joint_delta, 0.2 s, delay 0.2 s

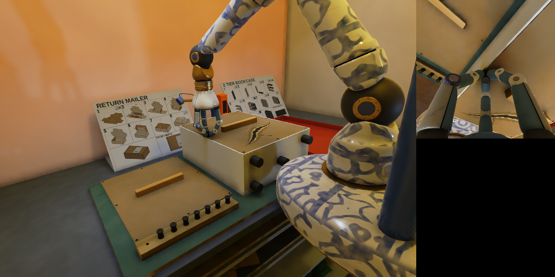R joints -12 25 6 104 -3 51 102, 490 133 168, 0 0 -100, 14 -99 0, 8, tips 0 -12 145, 10 6 145, -11 6 145. Torso joints 583. Base. Camera -130 567 434, 76 -54 -35, -60 -80 -7

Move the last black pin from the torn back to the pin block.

R515497519499490505415492t500511495i487493492m514492492 B500500500
